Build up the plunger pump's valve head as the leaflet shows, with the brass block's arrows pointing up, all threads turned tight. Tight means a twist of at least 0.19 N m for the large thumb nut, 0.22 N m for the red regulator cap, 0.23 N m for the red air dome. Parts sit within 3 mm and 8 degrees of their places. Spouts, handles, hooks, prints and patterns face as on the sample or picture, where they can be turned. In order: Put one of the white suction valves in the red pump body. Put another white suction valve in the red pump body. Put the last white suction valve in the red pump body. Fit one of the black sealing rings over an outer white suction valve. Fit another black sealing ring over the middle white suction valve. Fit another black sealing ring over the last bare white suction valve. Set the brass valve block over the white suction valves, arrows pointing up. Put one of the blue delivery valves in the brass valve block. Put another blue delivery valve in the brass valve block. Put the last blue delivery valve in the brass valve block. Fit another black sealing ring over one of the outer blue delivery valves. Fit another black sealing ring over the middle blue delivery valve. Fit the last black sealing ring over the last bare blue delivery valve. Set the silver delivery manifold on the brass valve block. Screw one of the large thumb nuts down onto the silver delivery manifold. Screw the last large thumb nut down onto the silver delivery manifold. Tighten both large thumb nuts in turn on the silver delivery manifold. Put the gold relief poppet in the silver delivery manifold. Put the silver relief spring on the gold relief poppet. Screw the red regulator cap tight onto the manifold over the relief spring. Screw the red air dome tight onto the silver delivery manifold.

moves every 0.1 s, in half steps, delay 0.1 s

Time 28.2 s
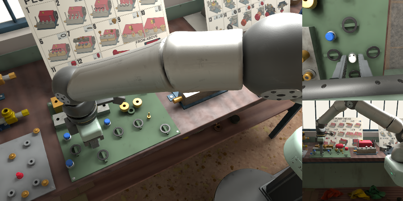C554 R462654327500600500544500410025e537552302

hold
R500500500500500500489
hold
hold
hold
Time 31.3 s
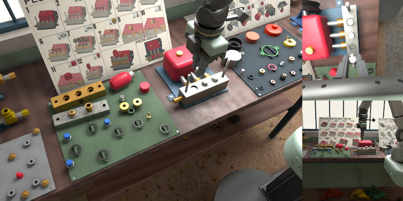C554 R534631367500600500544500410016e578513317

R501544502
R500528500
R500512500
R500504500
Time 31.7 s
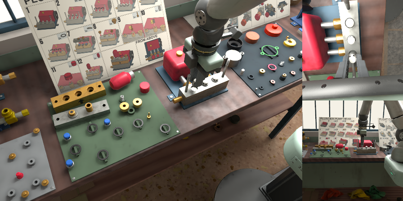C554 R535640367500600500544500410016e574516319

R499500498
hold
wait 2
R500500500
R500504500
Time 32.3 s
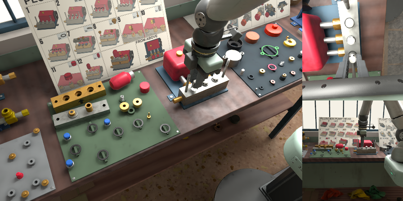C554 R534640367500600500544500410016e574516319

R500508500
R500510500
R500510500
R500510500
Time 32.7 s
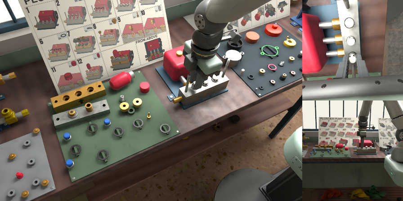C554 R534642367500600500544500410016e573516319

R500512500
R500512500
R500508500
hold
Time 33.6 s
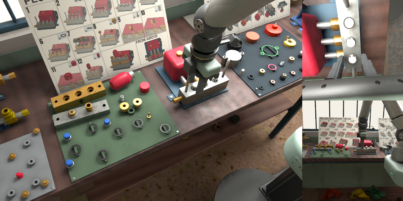C554 R534645367500600500544500410039e571518320

R500494500
R500484500
R488480492500494500500
R469480481500484500500
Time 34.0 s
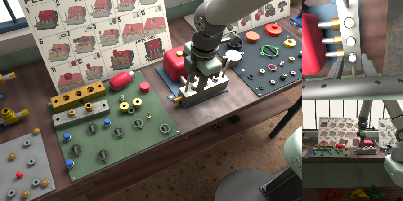C554 R533642366500600500545500411039e572516319

R452488472500474500500
R443496467500464500500
R440502466500460500500
R445504466500458500500
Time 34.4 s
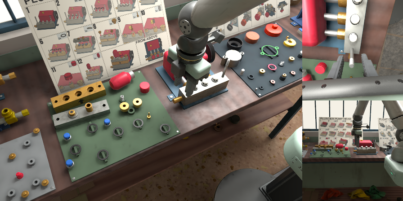C554 R521641359500600500566500425039e570518317

R447506467500456500500
R448506469500456500500
R449506471501458502500e477516493
R449508471501458502500
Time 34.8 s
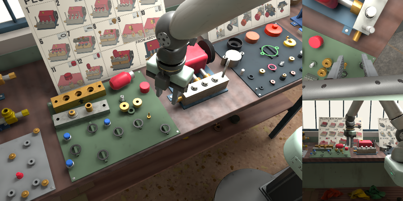C554 R510642352500600500587500451039e565521316

R447510467500458500500
R446510470500458500500
R446512470498462501500
R452516472498468501500
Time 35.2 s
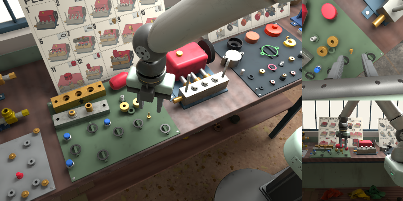C554 R498644345500600500598500482039e559526316

R463516477500478500500
R475516485501488502500
R488514492501494502500
R497506497
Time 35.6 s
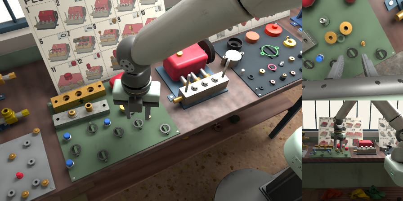C554 R492648342500600500600500493039e555529315

hold
hold
hold
R501512502
R501524502
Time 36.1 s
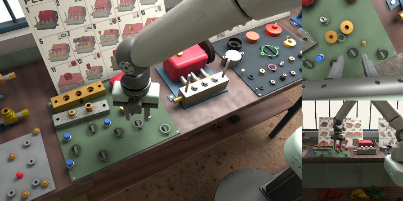C554 R492648341500600500600500493039e554530316

R500528500
R502526499
R500522500
R500516500
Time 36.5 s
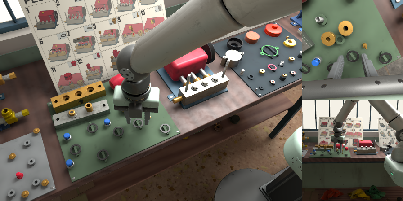C554 R492654342500600500600500493039e552532316

hold
hold
hold
R500500500500500500489
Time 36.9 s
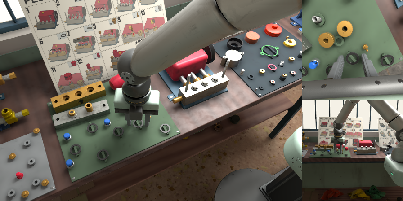C554 R492655342500600500600500493039e551533316

hold
R500500500500500500497
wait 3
R500486500
R500468500500502500500
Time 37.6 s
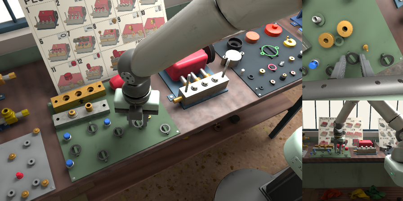C554 R492654342500600500600500493030e552532316

R509446505500508500500e528472489
R521428512500516500500e541460488
R541422523500524500500e555452495
R560426534499532498500e564452499
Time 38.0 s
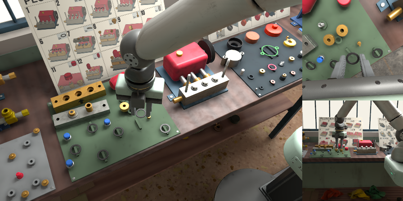C554 R497640344499600500598501481030e561524315

R574438541499536498500e564454501
R580448545500538500500e565458503
R584458547500540500500e562464506
R587464550499542498500e561468507
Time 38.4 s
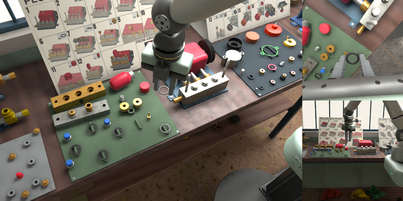C554 R512629353499600500590501457030e572516315

R590470551499542498500e556472507
R590478551500542500500
R590488551500540500500
R590502551499538498500
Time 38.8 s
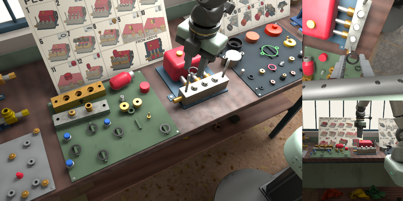C554 R535622366499600500569500428030e588509317

R582528548499536498500
R569552541500534500500
R548562527502526499500
R526562514502518499500
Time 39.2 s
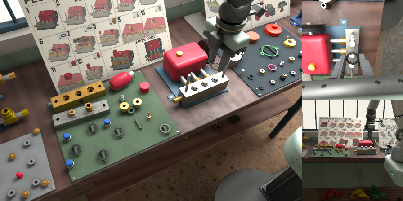C554 R549630374499600499550500414030e589509321

R510550507500512500500
R503532501
R500514500
R500504500
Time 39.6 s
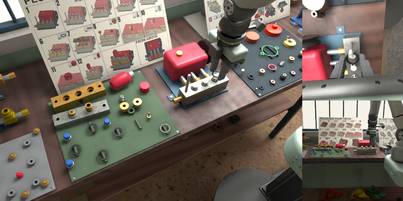C554 R552640375499600500544500410030e582512325

hold
hold
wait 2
R500504500501502497500
R498506501
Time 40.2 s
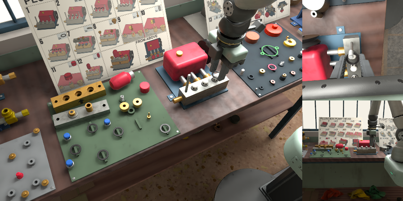C554 R552640375500600500544500410030e581513325

R498508501
R500508500
R500510500
R500510500
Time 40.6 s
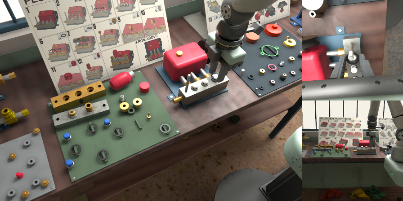C554 R551642375501600500543500410030e579513325

R500510500
R499508498
R500508500
R500510500
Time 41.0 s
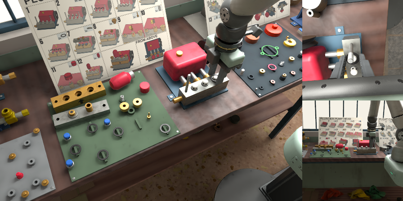C554 R551644375501600500543500410030e578514326

R500510500
R502508499
hold
R500504500
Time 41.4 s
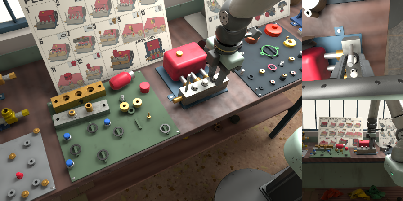C554 R551646375500600500543500410030e577515327

hold
R500500500
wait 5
R500500500500500500509
hold
hold
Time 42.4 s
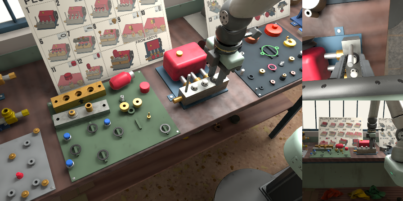C554 R551646375501600500543500410039e577515327

hold
hold
R500494500
R500484500
R495468494500504500500
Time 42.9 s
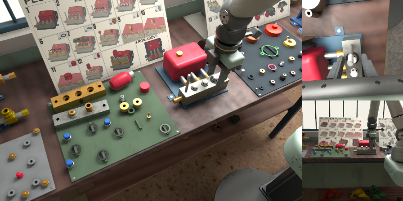C554 R551644375501600500543500410039e578514326

R485452487500512500500
R470444472500522500500
R454442457500528500500
R444448445500534500500
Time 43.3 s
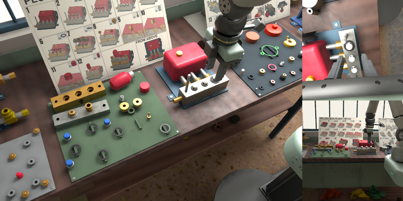C554 R545632369500600500529500404039e585510318

R439458440500538500500
R437468439500542500500
R434474438500542500500
R433484436498542501500
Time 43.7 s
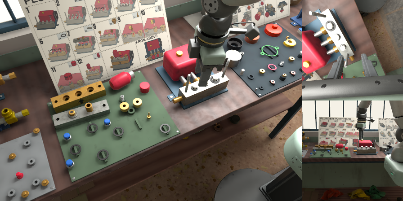C554 R531624355501600501499501400039e586509310

R433494436498542501500
R437516441500542500500
R441540444501542502500
R453562456501538502500
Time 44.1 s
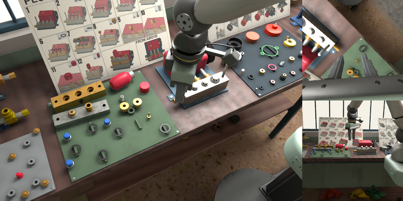C554 R516628342500600501466501406039e577514303

R469576470500534500500e436540470
R481574482498528501500e442540479
R491564491499520503500e456532492
R499548498501512502500
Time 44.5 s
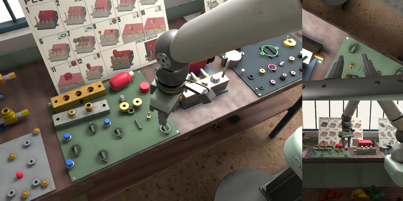C554 R512643337500600500447500415039e564522298

R500532500500506500500
R500518500
hold
hold
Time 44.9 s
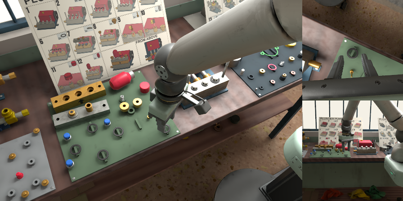C554 R511648337500600500445500417039e561524298

R500510500
R500522500500502500500
R500528500
R501526502
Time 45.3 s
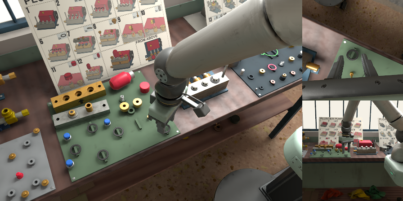C554 R511652337500600500444500417039e559526299

R501520502
R500514500
R499508498
R500502500
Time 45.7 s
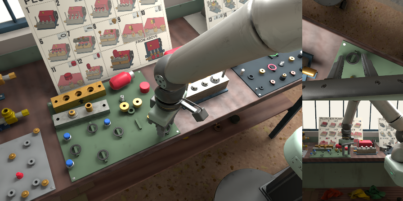C554 R512656337500600500444500417039e557528299

hold
hold
R500500500498500501489
hold
R500500500500500500500
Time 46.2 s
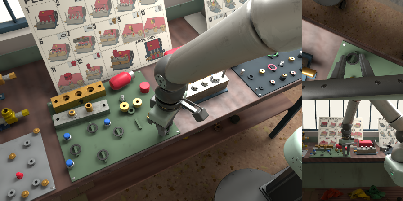C554 R512655337500600500444499417030e557528300

hold
R500500500500500500497
hold
hold
R500486500
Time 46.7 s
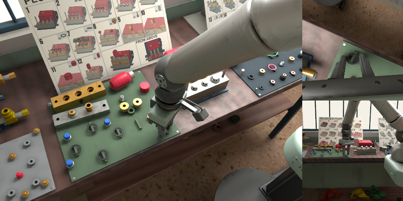C554 R512656337500600500444500417030e557528300

R500470500500498500500
R504446505500490500500
R510426513500480500500
R525418526500470500500
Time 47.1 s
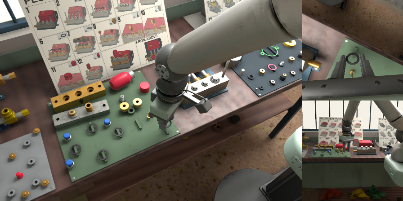C554 R513644338500600500451499413030e564522300

R538420540500460500500
R546430552500456500500
R552444555499456498500
R553456557501456497500
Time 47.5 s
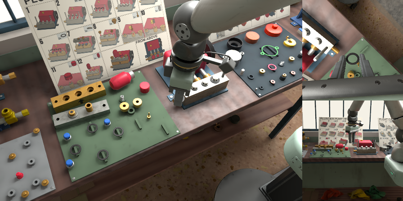C554 R523628349500600499481499402030e579512308

R554464559502456499500
R558476564500454500500
R562492566500454500500
R556522560500456500500
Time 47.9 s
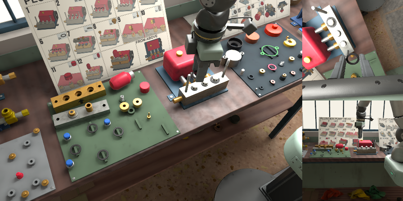C554 R535623363500600499516500401030e588509315

R548552551502460499500
R529566533502468499500
R516564515500476500500
R507548506500484500500
